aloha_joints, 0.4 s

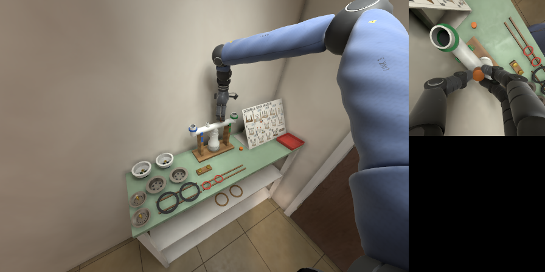R joints 118 27 -124 85 -74 25 -12, 882 -228 268, 0 -3 -100, -91 41 -1, 13, tips 0 -19 176, 15 18 178, -15 16 178. Torso joints 728. Base. Head -8 38. Camera 143 -17 716, 78 -10 -62, -13 -99 0
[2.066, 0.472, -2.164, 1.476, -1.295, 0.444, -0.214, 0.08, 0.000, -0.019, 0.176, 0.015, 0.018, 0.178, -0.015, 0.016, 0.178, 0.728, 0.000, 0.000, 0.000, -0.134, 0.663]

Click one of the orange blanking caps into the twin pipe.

[2.073, 0.472, -2.162, 1.484, -1.301, 0.435, -0.200, 0.00, 0.000, 0.011, 0.161, 0.015, -0.007, 0.167, -0.015, -0.007, 0.167, 0.728, 0.000, 0.000, 0.000, -0.132, 0.663]
